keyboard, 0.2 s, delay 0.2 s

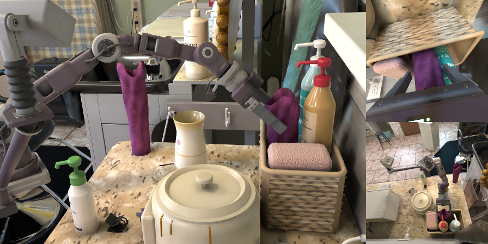R 229 422 923, 72 68 -14, 19 0 98, 97. Camera 645, -2 41 91, 100 5 0

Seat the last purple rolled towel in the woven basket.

> a39 r26 w12 e3 l1 z13
